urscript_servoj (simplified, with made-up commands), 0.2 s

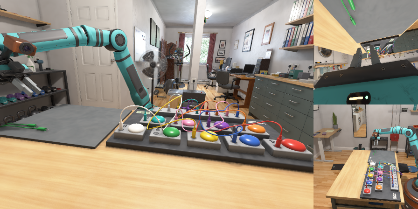R joints 22 21 82 39 106 -125, 768 -136 154, -18 72 -67, -97 -25 0, 24. Base. Camera 1115 511 289, -89 -35 -29, -38 92 3
servoj([0.3775, 0.3700, 1.4282, 0.6777, 1.8468, -2.1845])
rq_move(199)
set_base([0.000, 0.000, 0.0000])

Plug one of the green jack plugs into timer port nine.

servoj([0.4103, 0.4445, 1.4325, 0.6975, 1.8440, -2.2458])
set_base([0.000, 0.000, -0.0001])
